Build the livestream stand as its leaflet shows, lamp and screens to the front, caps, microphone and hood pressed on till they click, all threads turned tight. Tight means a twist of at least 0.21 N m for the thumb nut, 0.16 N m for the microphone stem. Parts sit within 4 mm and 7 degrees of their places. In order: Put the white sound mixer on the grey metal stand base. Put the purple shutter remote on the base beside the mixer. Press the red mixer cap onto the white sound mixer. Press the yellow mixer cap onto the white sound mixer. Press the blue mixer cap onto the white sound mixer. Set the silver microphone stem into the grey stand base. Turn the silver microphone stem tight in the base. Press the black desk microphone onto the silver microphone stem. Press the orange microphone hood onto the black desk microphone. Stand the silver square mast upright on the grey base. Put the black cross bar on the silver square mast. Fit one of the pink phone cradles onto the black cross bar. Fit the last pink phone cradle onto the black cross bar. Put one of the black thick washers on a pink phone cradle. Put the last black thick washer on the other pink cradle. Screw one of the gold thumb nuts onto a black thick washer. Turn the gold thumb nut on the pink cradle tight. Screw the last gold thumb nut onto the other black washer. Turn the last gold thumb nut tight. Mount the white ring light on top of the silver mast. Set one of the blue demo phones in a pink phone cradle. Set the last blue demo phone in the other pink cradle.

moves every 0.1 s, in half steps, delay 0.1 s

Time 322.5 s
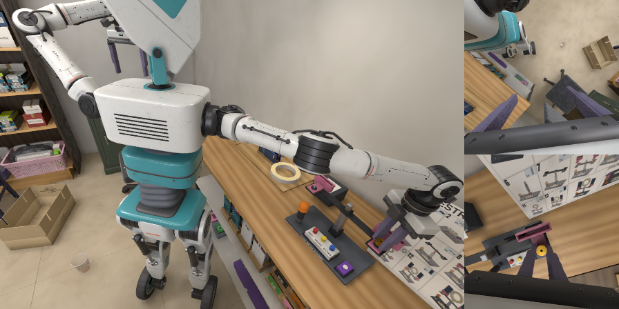C534 R623641342498600506489505401025e551563347 L389565504500600500402500521128e335519456

R500502500498602506500
R500502500498602506500
R500502500496602505500
R502500501496602505500
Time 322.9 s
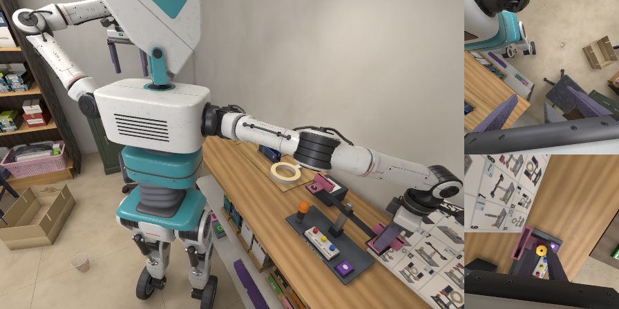C534 R623641342498600506422502438025e551561347 L389565504500600500402500521128e335520456

R500500500498604506500
R500502500498604504500e501490503
R500502500498602504500
R500500500498602506500
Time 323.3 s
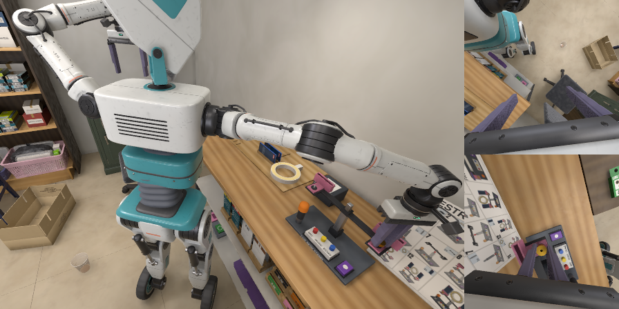C534 R623641342498600505401498512025e552557349 L389565504500600500402500521128e335519456

R502500501498602506500
R502500501496602505500e505488509
R500500500497598503500
R500502500499574502500
